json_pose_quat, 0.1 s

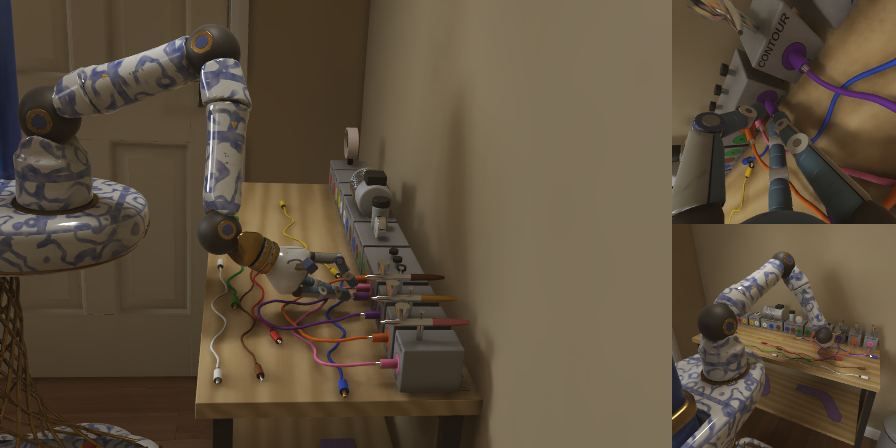R 593 -225 39, 85 10 -51, -51 -6 -86, 18, tips 0 -32 147, 0 -6 150, -12 -5 152. Base. Camera 405 -1501 660, 12 93 -35, 99 -11 6
{"arm": {"position": [0.593, -0.225, 0.039], "rotation": [0.370, -0.648, 0.579, -0.328], "gripper": 0.018, "thumb": [0.000, -0.032, 0.147], "index": [0.000, -0.006, 0.150], "middle": [-0.012, -0.005, 0.152]}, "base": [0.000, 0.000, 0.000]}

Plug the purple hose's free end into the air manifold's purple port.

{"arm": {"position": [0.597, -0.221, 0.037], "rotation": [0.374, -0.631, 0.586, -0.344], "gripper": 0.021, "thumb": [0.000, -0.033, 0.147], "index": [-0.012, -0.006, 0.145], "middle": [0.001, -0.007, 0.148]}}
